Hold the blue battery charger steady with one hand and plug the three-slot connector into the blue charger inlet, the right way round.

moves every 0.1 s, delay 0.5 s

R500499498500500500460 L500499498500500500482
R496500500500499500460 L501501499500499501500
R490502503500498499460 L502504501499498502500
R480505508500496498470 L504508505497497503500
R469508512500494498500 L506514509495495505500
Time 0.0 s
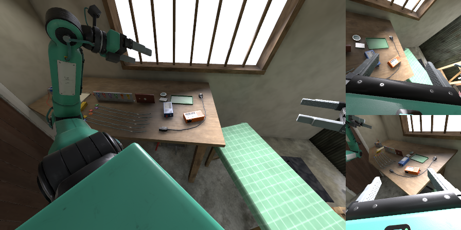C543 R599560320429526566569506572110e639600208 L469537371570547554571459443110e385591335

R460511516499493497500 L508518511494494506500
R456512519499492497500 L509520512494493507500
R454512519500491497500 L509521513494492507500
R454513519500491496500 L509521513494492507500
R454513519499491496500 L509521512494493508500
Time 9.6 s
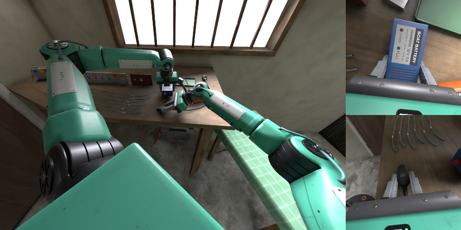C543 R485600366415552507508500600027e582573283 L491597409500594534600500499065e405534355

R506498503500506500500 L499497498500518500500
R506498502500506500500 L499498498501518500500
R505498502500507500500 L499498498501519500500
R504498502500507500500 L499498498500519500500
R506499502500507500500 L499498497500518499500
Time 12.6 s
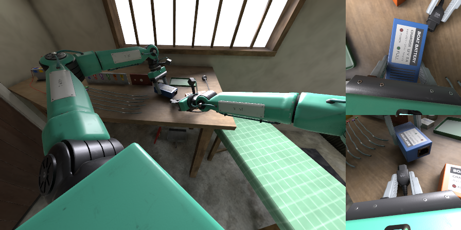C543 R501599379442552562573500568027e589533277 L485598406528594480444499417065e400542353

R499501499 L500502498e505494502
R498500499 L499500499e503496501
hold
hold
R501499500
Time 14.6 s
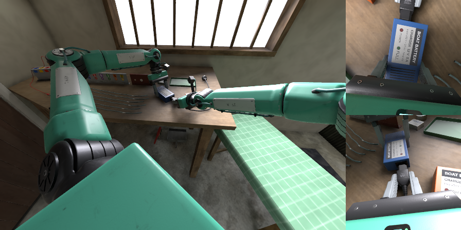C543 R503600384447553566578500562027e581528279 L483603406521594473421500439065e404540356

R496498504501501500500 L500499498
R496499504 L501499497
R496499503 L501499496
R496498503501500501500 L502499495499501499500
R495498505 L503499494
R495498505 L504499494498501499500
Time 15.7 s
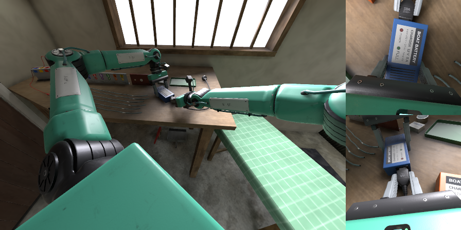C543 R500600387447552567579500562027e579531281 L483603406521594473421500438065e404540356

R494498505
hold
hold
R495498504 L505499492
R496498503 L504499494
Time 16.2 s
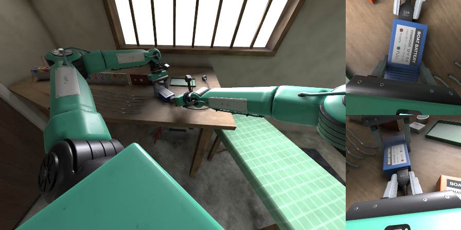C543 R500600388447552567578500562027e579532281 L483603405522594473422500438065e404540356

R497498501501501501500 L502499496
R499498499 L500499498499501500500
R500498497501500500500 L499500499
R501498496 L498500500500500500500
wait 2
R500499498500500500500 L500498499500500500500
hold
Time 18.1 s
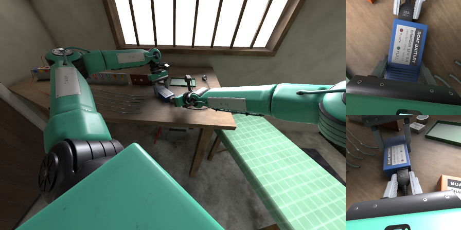C543 R499600388448552568579499561027e577530281 L483603405522594473421500439065e404540356

R499499499
R500498499 L501498498
R503495495 L500494499
R507491489 L498488501
R511486482 L496480503
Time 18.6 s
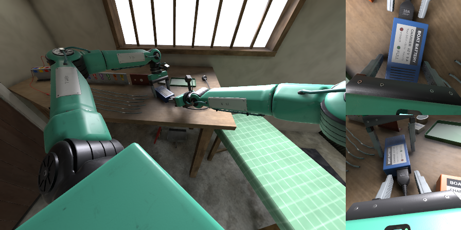C543 R500600388448552568579499561050e578530281 L483603406521594473421500439092e405540356

R515482477 L493474505
R518478474500499500500 L489469507
R519474472 L486466508
R520473471 L484465508
R518473473 L482467507
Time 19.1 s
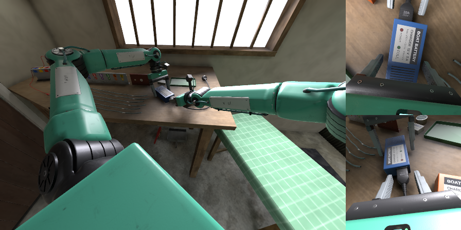C543 R501598386448552567579500561050e579527280 L482601406521594473421500439092e405539356

R513479479 L485475505
R509487486 L491484503
R504494494 L496493502
R501498498 L499498500
hold
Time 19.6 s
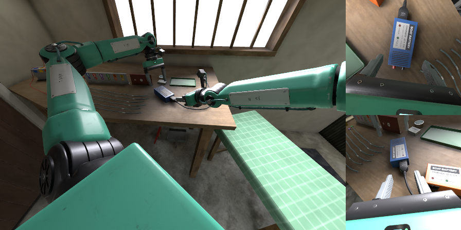C543 R511586373448552567579499562050e587511269 L476584410521594473421500439092e404536354

R500499498
hold
hold
hold
hold
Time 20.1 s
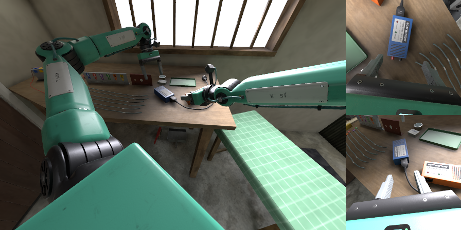C543 R516580368447552567578500562050e592506263 L472577413521594473421500439092e403534354

hold
hold
hold
hold
hold
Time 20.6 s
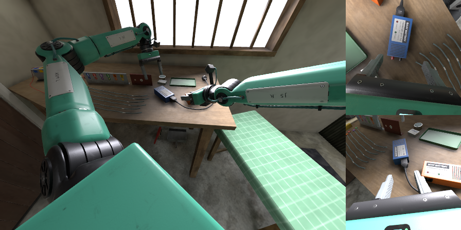C543 R516580368447552567578500562050e592506263 L472577413521594473421500439092e403534354

hold
hold
hold
hold
hold
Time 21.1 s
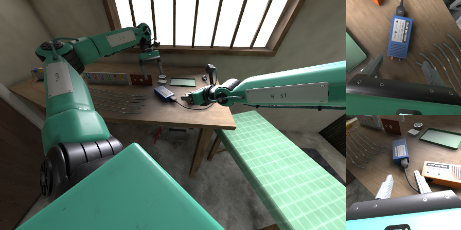C543 R516580368447552567578500562050e592506263 L472577413521594473421500439092e403534354

done
